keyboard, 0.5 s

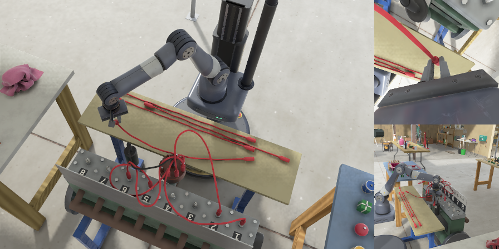R -256 1279 744, -2 100 5, -92 1 -39, 16. Base. Camera 1419, 4 87 50, 100 -4 0

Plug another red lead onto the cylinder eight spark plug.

> a43 s51 k15 e14 l4 x16
